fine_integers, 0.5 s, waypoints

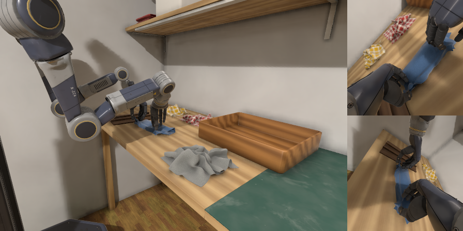R 474 -70 802, 1 4 -100, 37 93 4, 26, tips 15 27 124, 21 67 125, 4 67 125, -13 65 121, -28 69 109. L 466 108 796, -23 3 -97, -96 13 23, 25, tips 15 -26 124, 21 -67 125, 4 -67 125, -12 -65 122, -28 -69 109. Base. Camera 74 -766 1070, 56 78 -27, 81 -58 1
47447,-6975,80156,5978,30788,591,2552,1504,2682,12425,2103,6731,12501,390,6737,12489,-1260,6540,12115,-2774,6886,10912,46581,10799,79615,19559,-22400,-2652,2549,1493,-2634,12409,2095,-6711,12503,392,-6655,12489,-1245,-6529,12190,-2776,-6887,10916,0,0,0

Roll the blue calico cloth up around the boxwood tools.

46707,-7273,80144,5976,30791,586,2430,1493,2733,12400,2122,6630,12542,408,6661,12515,-1285,6702,12108,-2773,6899,10908,45482,10718,79648,19676,-22537,-2368,2438,1458,-2669,12448,2093,-6596,12505,407,-6758,12476,-1247,-6648,12202,-2795,-6895,10981,6,-19,1
